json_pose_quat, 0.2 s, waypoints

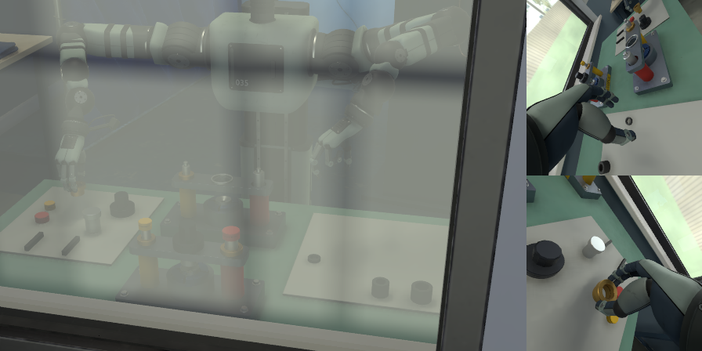R 444 -370 73, 1 1 -100, 100 3 1, 37, tips 13 13 104, 20 63 105, 5 63 105, -8 34 50. L 451 246 173, 0 0 -100, -59 81 0, 56, tips 12 -5 105, 20 -73 105, 5 -73 105, -9 -34 55. Base. Camera 1944 450 844, -88 -21 -42, -23 97 -1
{"right": {"position": [0.444, -0.370, 0.073], "rotation": [0.001, 0.697, 0.717, 0.005], "gripper": 0.037, "thumb": [0.013, 0.013, 0.104], "index": [0.020, 0.063, 0.105], "middle": [0.005, 0.063, 0.105], "ring": [-0.008, 0.034, 0.050]}, "left": {"position": [0.451, 0.246, 0.173], "rotation": [0.002, -0.308, 0.951, 0.001], "gripper": 0.056, "thumb": [0.012, -0.005, 0.105], "index": [0.020, -0.073, 0.105], "middle": [0.005, -0.073, 0.105], "ring": [-0.009, -0.034, 0.055]}, "base": [0.000, 0.000, 0.000]}

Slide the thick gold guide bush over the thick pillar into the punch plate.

{"right": {"position": [0.445, -0.336, 0.110], "rotation": [0.000, 0.674, 0.738, 0.004], "gripper": 0.022, "thumb": [0.014, 0.030, 0.101], "index": [0.019, 0.055, 0.104], "middle": [0.005, 0.054, 0.103], "ring": [-0.008, 0.035, 0.048]}, "left": {"rotation": [0.002, -0.308, 0.951, 0.000], "thumb": [0.012, -0.004, 0.105], "middle": [0.005, -0.074, 0.105], "ring": [-0.009, -0.033, 0.055]}}
